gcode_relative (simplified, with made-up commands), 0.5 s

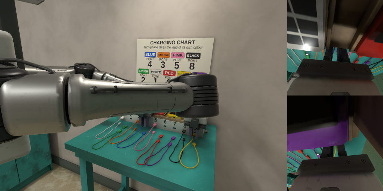R 675 -297 34, 3 1 -100, 28 -96 0, 15. L 606 -47 34, 3 1 -100, 28 -96 -1, 15. Base. Camera 16 -554 383, 73 64 -24, 66 -75 3

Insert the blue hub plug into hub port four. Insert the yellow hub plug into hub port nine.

T1 G91 G1 X4.3 Y0.5 Z-0.1 A0.0 B0.0 C0.0 S0.0
T2 G91 G1 X3.3 Y0.6 Z0.4 A0.0 B0.0 C0.0 S0.0
